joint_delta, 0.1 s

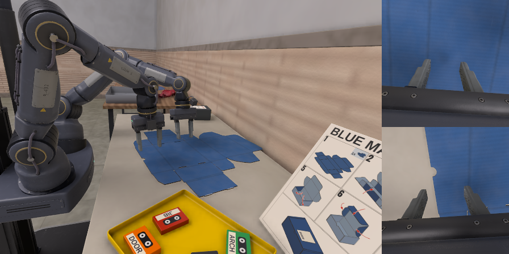R joints -5 17 17 111 -29 59 -63, 402 -142 69, 7 1 -100, 98 17 7, 64. L joints -18 53 15 64 -19 66 -46, 567 -50 63, 5 -26 -97, -98 -17 0, 50. Torso joints 380. Base. Camera 303 -879 397, 31 89 -32, 95 -31 6

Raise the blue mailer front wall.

R502511495510490480507500 L508514496518496468498500 B500500500
